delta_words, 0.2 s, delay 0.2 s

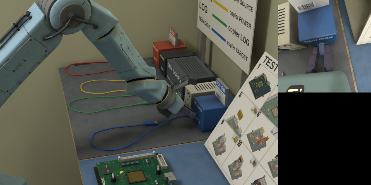R 138 671 1111, 73 65 19, 25 0 -97, 15. Camera 723, -1 47 88, 100 1 0

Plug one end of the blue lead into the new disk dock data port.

R right 14 down 1 away 3 tipaway 0 close 15
